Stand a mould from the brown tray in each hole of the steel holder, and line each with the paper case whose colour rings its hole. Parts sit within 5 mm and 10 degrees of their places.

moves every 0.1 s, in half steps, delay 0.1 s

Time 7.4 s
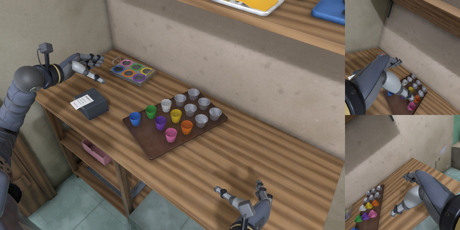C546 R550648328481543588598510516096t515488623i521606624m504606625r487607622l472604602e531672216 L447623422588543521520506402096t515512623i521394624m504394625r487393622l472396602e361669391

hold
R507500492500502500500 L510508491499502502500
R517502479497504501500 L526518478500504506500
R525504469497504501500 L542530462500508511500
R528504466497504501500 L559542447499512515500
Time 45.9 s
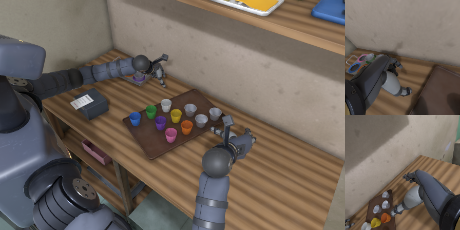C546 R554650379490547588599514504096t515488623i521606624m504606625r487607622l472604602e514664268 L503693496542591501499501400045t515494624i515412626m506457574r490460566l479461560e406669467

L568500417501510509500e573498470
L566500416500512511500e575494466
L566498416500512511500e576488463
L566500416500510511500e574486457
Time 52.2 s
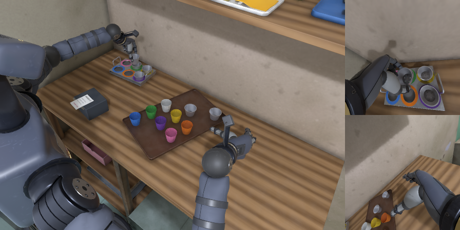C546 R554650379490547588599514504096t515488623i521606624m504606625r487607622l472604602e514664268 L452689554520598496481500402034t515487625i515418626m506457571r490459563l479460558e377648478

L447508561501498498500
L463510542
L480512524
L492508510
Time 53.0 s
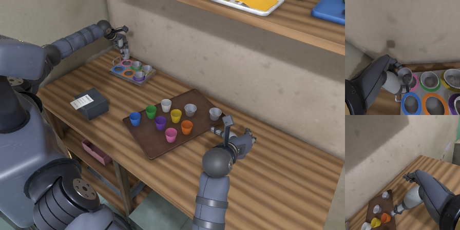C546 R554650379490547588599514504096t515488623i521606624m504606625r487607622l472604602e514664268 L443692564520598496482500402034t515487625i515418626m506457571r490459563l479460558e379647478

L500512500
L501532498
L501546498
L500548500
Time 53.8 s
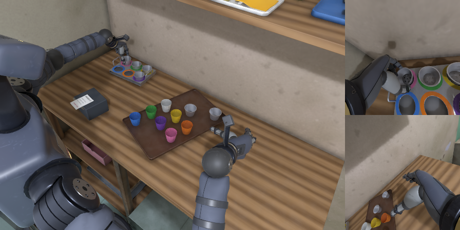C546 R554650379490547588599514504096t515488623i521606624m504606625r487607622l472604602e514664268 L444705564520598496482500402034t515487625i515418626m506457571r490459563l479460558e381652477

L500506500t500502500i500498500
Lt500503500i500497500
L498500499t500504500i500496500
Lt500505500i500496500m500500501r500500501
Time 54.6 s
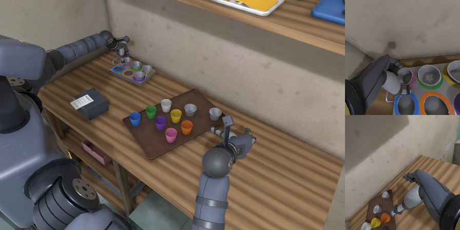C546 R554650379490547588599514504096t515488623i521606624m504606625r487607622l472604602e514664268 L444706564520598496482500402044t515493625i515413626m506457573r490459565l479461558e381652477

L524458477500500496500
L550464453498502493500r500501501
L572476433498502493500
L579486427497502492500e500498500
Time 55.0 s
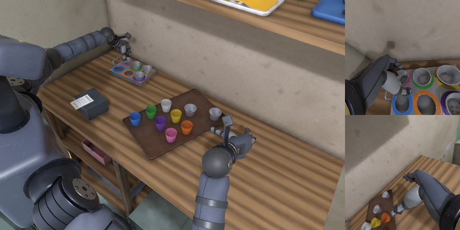C546 R554650379490547588599514504096t515488623i521606624m504606625r487607622l472604602e514664268 L451698557523597496481500402044t515494625i515413626m506457574r490460566l478461559e378651478

L582492424497502492500
L582494426497502490500
L582496424497504490500
L580496425497504490500
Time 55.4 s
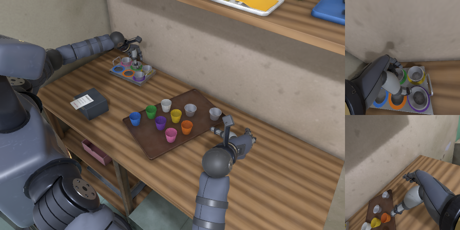C546 R554650379490547588599514504096t515488623i521606624m504606625r487607622l472604602e514664268 L469696540529595494480500402044t515494625i515413626m506457574r490460566l478461559e381653477

L582498426497502490500
L582498426497502490500
L582498424497502490500e543512493
L580500424497502490500e546510492
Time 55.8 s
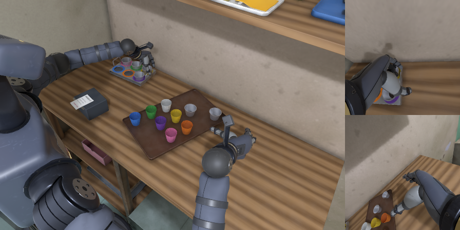C546 R554650379490547588599514504096t515488623i521606624m504606625r487607622l472604602e514664268 L490695521537593491478499402044t515494625i515413626m506457574r490460566l478461559e389656476

L580500425499502491500e549512489
L580500425498502493500
L582500426497504492500
L582502426497502490500
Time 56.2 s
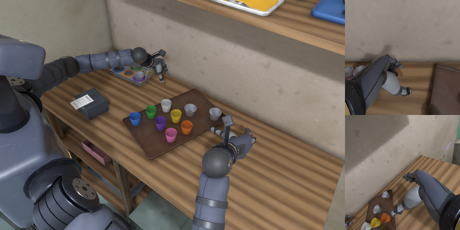C546 R554650379490547588599514504096t515488623i521606624m504606625r487607622l472604602e514664268 L508695505542590489476499403044t515494625i515413626m506457574r490460566l478461559e401659472

L580502425497502490500
L580500425497502490500e561508474
L580500425499502491500e563504470
L582500426499502491500e565506465
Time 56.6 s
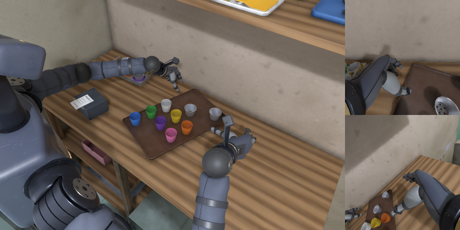C546 R554650379490547588599514504096t515488623i521606624m504606625r487607622l472604602e514664268 L524695491548587487475499403044t515494625i515413626m506457574r490460566l478461559e415662466

L582500424497502490500e567506459
L580500425497502490500e566504455
L580500425499502491500e567502448
L580500425499502491500e566498444
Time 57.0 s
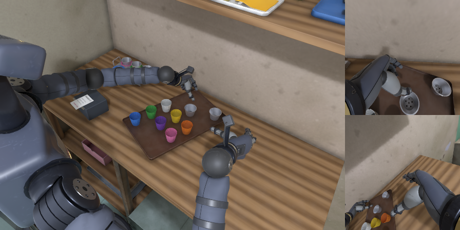C546 R554650379490547588599514504096t515488623i521606624m504606625r487607622l472604602e514664268 L544695472554583484473500404044t515494625i515413626m506457574r490460566l478461559e430662456

L574500430499502491500e562494444
L566500439499502491500e554492448
L549500455498502493500
L531500469
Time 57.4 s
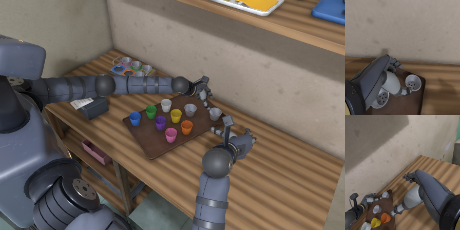C546 R554650379490547588599514504096t515488623i521606624m504606625r487607622l472604602e514664268 L557695459558580483471500404044t515494625i515413626m506457574r490460566l478461559e442661445

L516500485499500497500
L507500494
hold
hold
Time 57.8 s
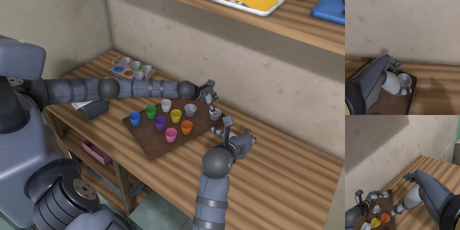C546 R554650379490547588599514504096t515488623i521606624m504606625r487607622l472604602e514664268 L561696456559579482471500404044t515494625i515413626m506457574r490460566l478461559e444660442

hold
L499518502
L499536504
L499540502
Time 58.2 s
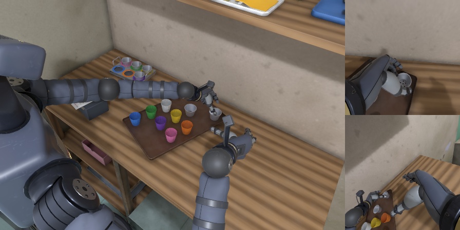C546 R554650379490547588599514504096t515488623i521606624m504606625r487607622l472604602e514664268 L561699456559579482471500404044t515494625i515413626m506457574r490460566l478461559e444662442

L500534500t500498500i500503500
L500524500t500497500i500504500
L500516500
L500508500t500497500i500502500
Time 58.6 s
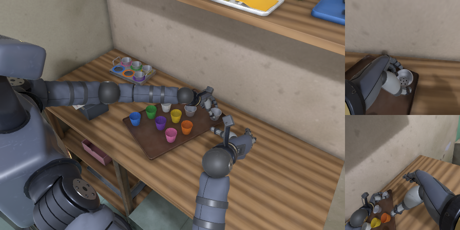C546 R554650379490547588599514504096t515488623i521606624m504606625r487607622l472604602e514664268 L561705457559579482471500404040t515492625i515416626m506457574r490460566l478461559e444664440

Lt501500500r500500499
L498500499t501500500i500502500m500500499r500499498l501500499
Lt500497500i500504500m500500501r500499500l501500500
Li500504500r500500501
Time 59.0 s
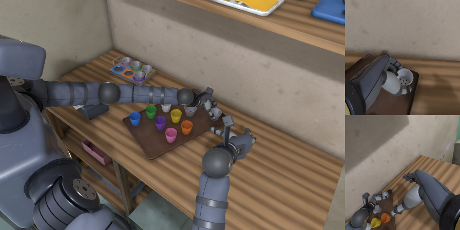C546 R554650379490547588599514504096t515488623i521606624m504606625r487607622l472604602e514664268 L561705456559579482471500404038t515491625i515418626m506457574r490459565l479461559e444664440

Li500505500m500500501l500500501
Lt500499500i500502500m500500499
Lt500499500i500502500m500500498r500500499l500500499
Lt500498500i500502500m500500498r500500498
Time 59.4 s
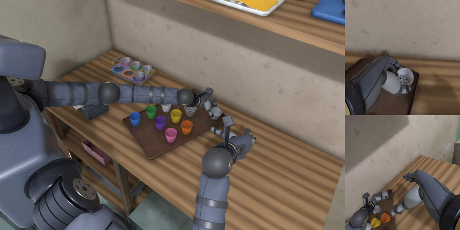C546 R554650379490547588599514504096t515488623i521606624m504606625r487607622l472604602e514664268 L561705457559579482471500404035t515489625i515421626m506457574r490460566l479461559e444664440

Lm500500498l500500498
Lt500497500r500500498
Li501502500
L497488501m500500499
L494466504500498500500
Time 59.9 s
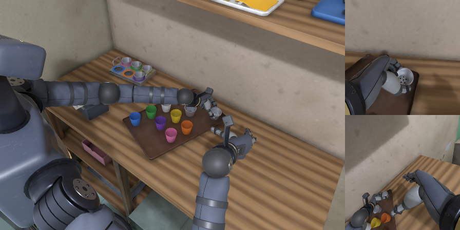C546 R554650379490547588599514504096t515488623i521606624m504606625r487607622l472604602e514664268 L561705457559579482471500404034t515488625i515421626m506457572r490460564l479461558e444664440

L479448516501492498500
L450444535500484500500i500503499e461494552
L428454550500476500500e449500560
L416466558500472500500e443506555
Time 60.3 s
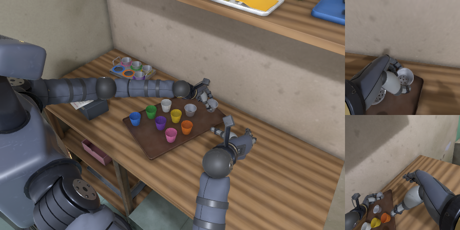C546 R554650379490547588599514504096t515488623i521606624m504606625r487607622l472604602e514664268 L551694463561579489482501402034t515488625i515422625m506457571r490460564l479461558e437663450

L411478560498470499500e441512548
L410484562498468499500e441512542
L410490562500468500500e443510538
L410492562500468500500e442508534
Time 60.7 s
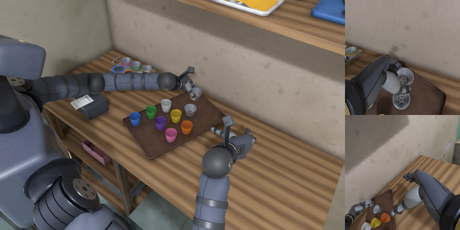C546 R554650379490547588599514504096t515488623i521606624m504606625r487607622l472604602e514664268 L532689477563578504506500400034t515488625i515422625m506457571r490460564l479461558e424666459

L408496561498468499500e444508530
L407496563498468499500e443506527
L409498564500470500500t502498499i500502500e446504524
L412500563500470500500e447502522
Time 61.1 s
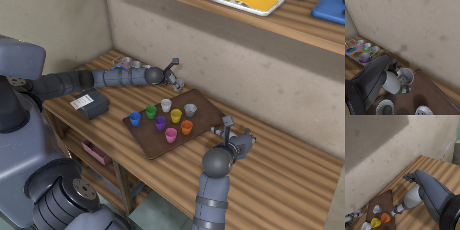C546 R554650379490547588599514504096t515488623i521606624m504606625r487607622l472604602e514664268 L512688492561578518529499404034t515489625i515422625m506457571r490460564l479461558e411667466

L410500562498468499500e450502519
L410500562497468501500e451500518
L410500562499468502500t499498500e451496516
L412500563500468500500e452496514
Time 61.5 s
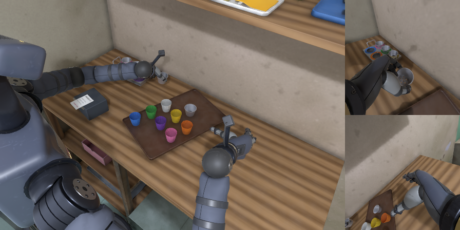C546 R554650379490547588599514504096t515488623i521606624m504606625r487607622l472604602e514664268 L489688508554578533553498415034t516489624i515422625m506457571r490460564l479461558e400667470

L412500563500468500500e453496512
L412502563500468500500e455494511
L412500563498468499500e456492509
L413502561498468499500e459492508
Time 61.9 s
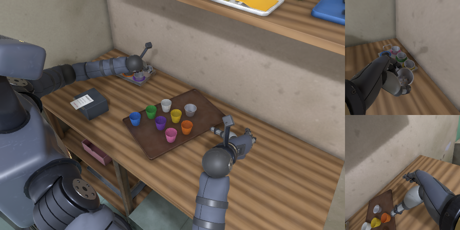C546 R554650379490547588599514504096t515488623i521606624m504606625r487607622l472604602e514664268 L470689522545578544572497431034t515489624i515422625m506457571r490460564l479461558e389666472

L413502561500468500500
L412504563500470500500
L412504563500470500500
L412504563500468500500
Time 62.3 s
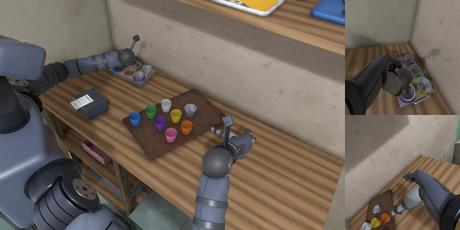C546 R554650379490547588599514504096t515488623i521606624m504606625r487607622l472604602e514664268 L452689534536578552585497447034t515489624i515422625m506457571r490460564l479461558e381664473

L418506559500470500500e477488504
L430508550500474500500e481488504
L447510538500480500500e489492502
L465512523500488500500
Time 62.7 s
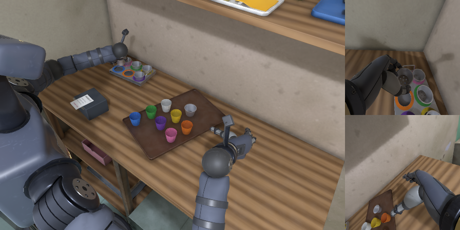C546 R554650379490547588599514504096t515488623i521606624m504606625r487607622l472604602e514664268 L436691546525578558593496464034t515489624i515422625m506457571r490460564l479461558e377662474

L482510513500494500500
hold
L499500502
hold
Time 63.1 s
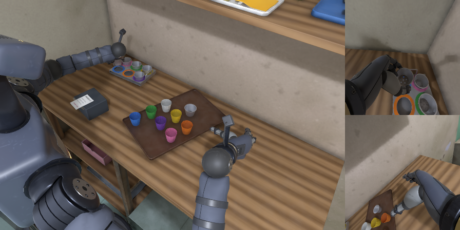C546 R554650379490547588599514504096t515488623i521606624m504606625r487607622l472604602e514664268 L434692548524578558594496467034t515489624i515422625m506457571r490460564l479461558e376662474

hold
hold
hold
L503498499
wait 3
L499522497
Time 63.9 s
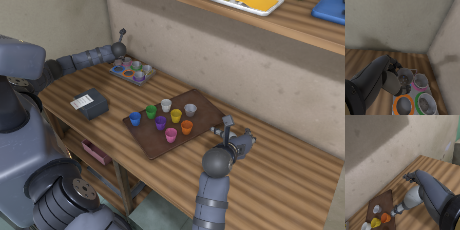C546 R554650379490547588599514504096t515488623i521606624m504606625r487607622l472604602e514664268 L434692547524578558594496467034t515489624i515422625m506457571r490460564l479461558e377662474

L497544497497498501500
L498552499
L498546499
L498536499
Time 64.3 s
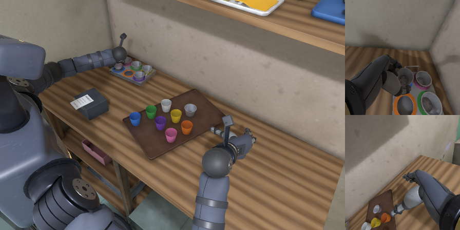C546 R554650379490547588599514504096t515488623i521606624m504606625r487607622l472604602e514664268 L434701547523578558594496467034t515489624i515422625m506457571r490460564l479461558e377666472

L498526499
L500514500t500499500i500501500
L503508499t500501500i500499500
Lt500502500i500498500
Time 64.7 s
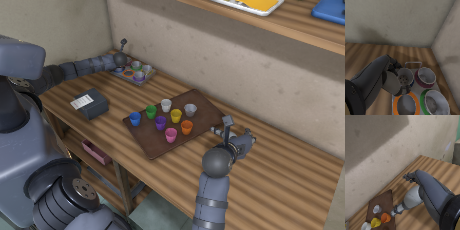C546 R554650379490547588599514504096t515488623i521606624m504606625r487607622l472604602e514664268 L434706547523578558594496467035t515489624i515422625m506457571r490460564l479461558e378667472

Lt500504500i500496500
Lt500505500i500495500
Li500493500m500500501r500500501l500500501
Lm500500502r500500502
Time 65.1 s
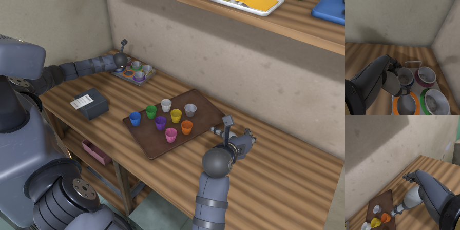C546 R554650379490547588599514504096t515488623i521606624m504606625r487607622l472604602e514664268 L434706547523578558594496467041t515493624i515417625m506457571r490460564l479461558e378668471

Lm500500503l500500502
L500494500
L501476496500502500500
L513460488500504500500
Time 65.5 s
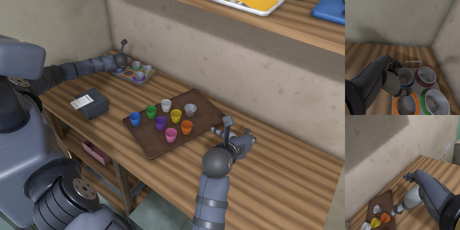C546 R554650379490547588599514504096t515488623i521606624m504606625r487607622l472604602e514664268 L434705547523578558594497467045t515494624i515413625m506457574r490460565l478461559e377667472

L538458467499514502500e502488505
L563468447499522504500e509492504
L574478436499526504500
L579486432499528504500
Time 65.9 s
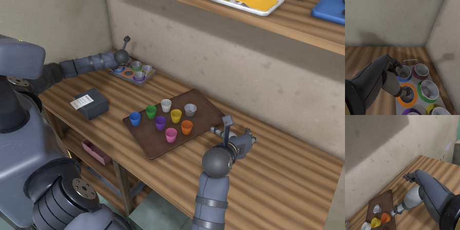C546 R554650379490547588599514504096t515488623i521606624m504606625r487607622l472604602e514664268 L446697536530579553589498454045t515494624i515413625m506457574r490460566l478461560e380666472

L579492432499528504500
L579494432499528504500e534506496
L579496432499528504500e536504496
L582496431499530504500e541506494
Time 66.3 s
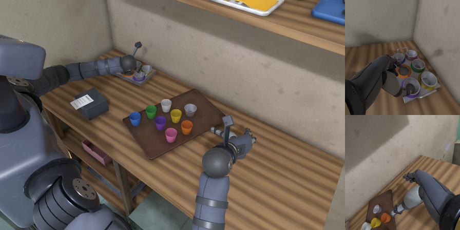C546 R554650379490547588599514504096t515488623i521606624m504606625r487607622l472604602e514664268 L464695521537581545577500436045t515494624i515413625m506457574r490460566l478461560e387667471

L582498431497530503500e544508491
L579498432497528503500e547506490
L579500432499528504500e547506488
L579500432499528504500e551506485
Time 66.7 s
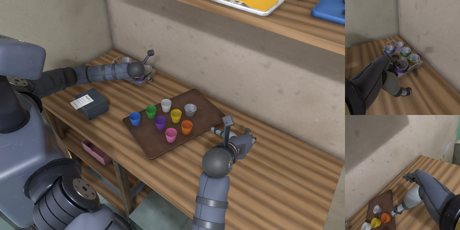C546 R554650379490547588599514504096t515488623i521606624m504606625r487607622l472604602e514664268 L482695505544583535561501421045t515494624i515413625m506457574r490460566l478461560e397669469

L581498432499528504500e551504483
L579500432499528504500e552502481
L579500432497528503500e552500481
L581500432497530503500e553498479
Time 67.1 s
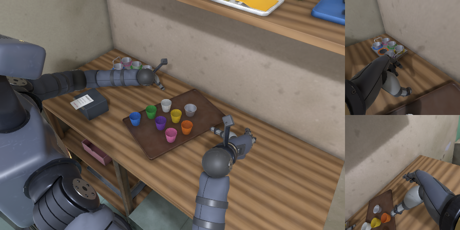C546 R554650379490547588599514504096t515488623i521606624m504606625r487607622l472604602e514664268 L498695492547584526546502411045t515494624i515413625m506457574r490460566l478461560e409669465

L581498432499530504500e554498476
L579498432499528504500e555494474
L579500432497528503500e556492472
L579500434497528501500e556490470
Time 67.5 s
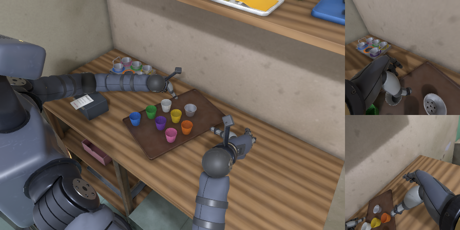C546 R554650379490547588599514504096t515488623i521606624m504606625r487607622l472604602e514664268 L515695476549586514525501403045t515494624i515413625m506457574r490460566l478461560e422668459

L569500443499524502500
L555498452499520502500
L538498467499514502500
L522498481500508500500
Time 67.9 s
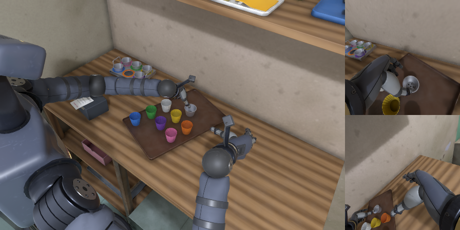C546 R554650379490547588599514504096t515488623i521606624m504606625r487607622l472604602e514664268 L530695464549587504508501400045t515494624i515413625m506457574r490460566l478461560e431666453

L509500493
L503500497
hold
hold
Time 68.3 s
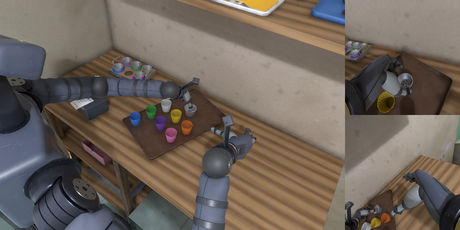C546 R554650379490547588599514504096t515488623i521606624m504606625r487607622l472604602e514664268 L532695462549587503506501400045t515494624i515413625m506457574r490460566l478461560e432666453

L499518502497500501500
L499536502
L499540502
L500534500t500495500i500505500
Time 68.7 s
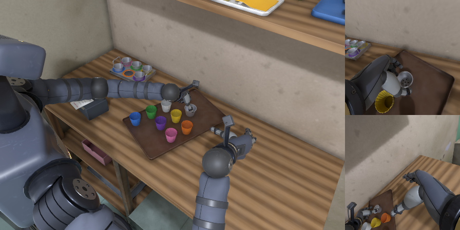C546 R554650379490547588599514504096t515488623i521606624m504606625r487607622l472604602e514664268 L532701462548588502506499400045t515494624i515413625m506457574r490460566l478461560e431669452

L498526499t500496500i500503500m500500499l500500499e498504499
L498516499t500496500i500503500m500500501l501500500
L499508502t500497500i500503500m500500499
Lt500500501i500501500m500500501
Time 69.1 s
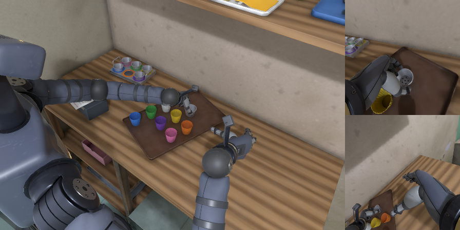C546 R554650379490547588599514504096t515488623i521606624m504606625r487607622l472604602e514664268 L532705462548588502506500400038t515490624i515417625m506457574r490460566l479461559e431670451

Lt500498500i500502500m500500499l500500499
Lt500496500i500505500m500500501l499500500
hold
Lt500499500i500502500m500499500
Lm500500498r500500499l501500499
hold
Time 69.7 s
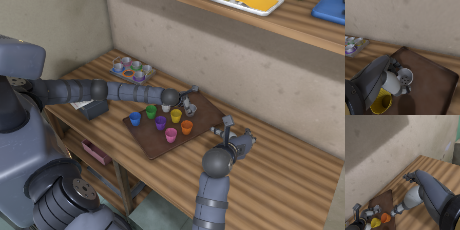C546 R554650379490547588599514504096t515488623i521606624m504606625r487607622l472604602e514664268 L532705462548588502506500400037t515489624i515419625m506456574r490460566l478461559e431670451

Lt500497500i500502500m500500498r500500498
Ll500500499
Lm500500499
hold
L500496500
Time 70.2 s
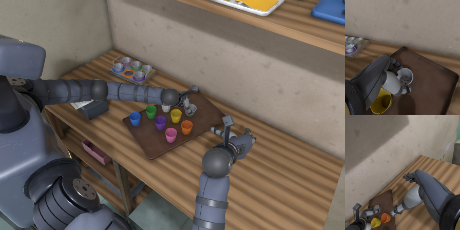C546 R554650379490547588599514504096t515488623i521606624m504606625r487607622l472604602e514664268 L532705462548588502506500400036t515489624i515419625m506456572r491460564l479461558e431670451

L497476501
L493456506i500503500
L474444524500496500500
L452444542500494500500t500498500
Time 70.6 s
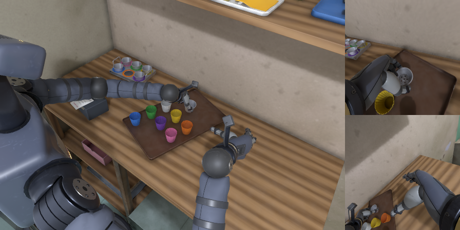C546 R554650379490547588599514504096t515488623i521606624m504606625r487607622l472604602e514664268 L528696466548587504508500400035t515488624i515420625m506456572r491460564l479461558e429667454

L435454559500492500500e448486547
L427468569500492500500e439488547
L424478570500490500500e434492543
L422486569499490502500e432496538
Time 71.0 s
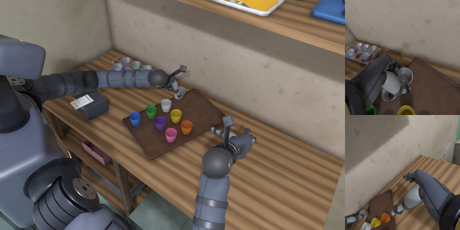C546 R554650379490547588599514504096t515488623i521606624m504606625r487607622l472604602e514664268 L512689481548587507515500401035t515488624i515420625m506456572r491460564l479461558e416665464

L422492571499490502500e429494535
L421496573500490500500
L422496571500490500500
L422498571500490500500
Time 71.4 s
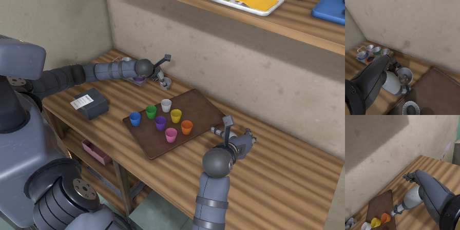C546 R554650379490547588599514504096t515488623i521606624m504606625r487607622l472604602e514664268 L497688495547588510521500402035t515488624i515420625m506456572r491460564l479461558e401664471

L422498571500490500500e426488519
L422500571500490500500e427484517
L422500571500490500500e431484512
L422502571500490500500e433484509
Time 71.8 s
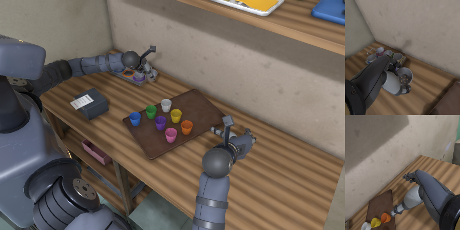C546 R554650379490547588599514504096t515488623i521606624m504606625r487607622l472604602e514664268 L480688510547587513528500404035t515488624i515420625m506456572r491460564l479461558e385661474

L422502571500490500500
L422502571502490501500
L422504571502490501500
L424506570500490500500
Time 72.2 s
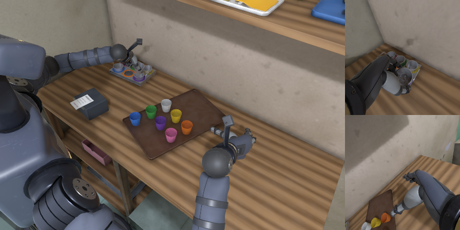C546 R554650379490547588599514504096t515488623i521606624m504606625r487607622l472604602e514664268 L462689526545587517535500406035t515488624i515420625m506456572r491460564l479461558e371658475

L432508560500490500500
L445510550500492500500e466482500
L464512533
L478510519500498500500
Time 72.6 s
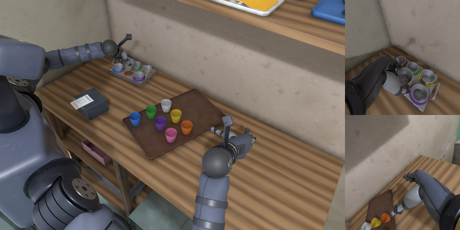C546 R554650379490547588599514504096t515488623i521606624m504606625r487607622l472604602e514664268 L450691537545587519540500408035t515488624i515420625m506456572r491460564l479461558e364655475

L491508507
hold
hold
hold
L501524498498498499500
